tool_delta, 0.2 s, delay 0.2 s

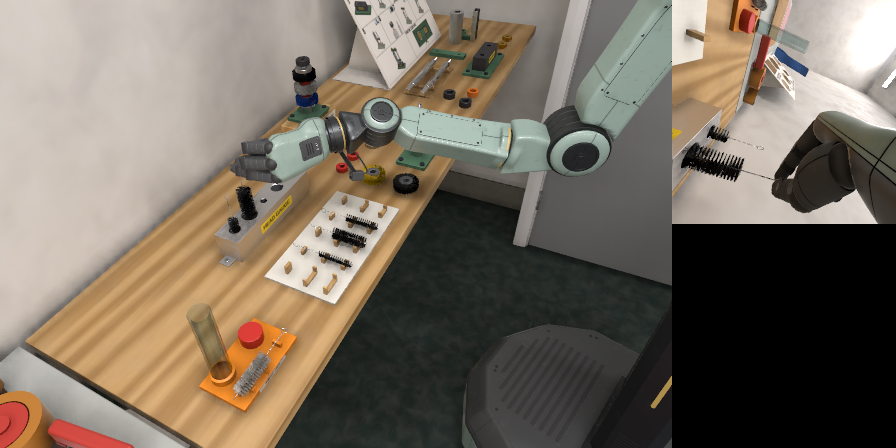R -207 511 747, -93 21 31, -36 -20 -91, 0, tips 19 49 148, 22 65 150, 8 54 76, -13 51 68. Base. Camera 684, -4 67 75, 100 7 0

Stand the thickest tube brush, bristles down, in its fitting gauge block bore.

R524495505t501509497i502492497m500500500r500499501 B500500500
